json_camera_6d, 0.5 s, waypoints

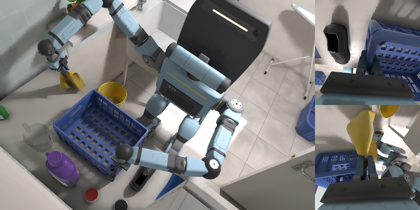R -508 -194 1196, 12 45 88, 32 -86 40, 7. L -179 293 1089, -20 50 84, -80 -58 15, 10. Camera 2107, 20 -50 -84
{"right": {"position": [-0.508, -0.194, 1.196], "rotation": [-0.940, -0.236, 0.246, 0.320, -0.861, 0.396], "gripper": 0.007}, "left": {"position": [-0.179, 0.293, 1.089], "rotation": [-0.563, 0.645, -0.517, -0.801, -0.579, 0.149], "gripper": 0.010}}

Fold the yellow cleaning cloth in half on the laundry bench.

{"right": {"position": [-0.565, -0.147, 1.252], "rotation": [-0.982, -0.188, -0.018, 0.166, -0.906, 0.389], "gripper": 0.000}, "left": {"position": [-0.180, 0.293, 1.090], "rotation": [-0.562, 0.646, -0.516, -0.802, -0.579, 0.149], "gripper": 0.000}}
